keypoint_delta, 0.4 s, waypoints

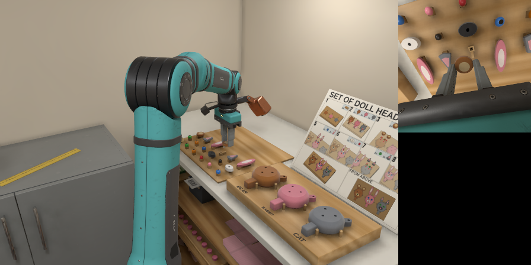R 85 595 1227, 0 100 0, -48 0 88, 33. Base. Camera 666, -1 41 91, 100 3 0

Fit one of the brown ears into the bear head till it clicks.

R592469379497501506503501494 B500500500
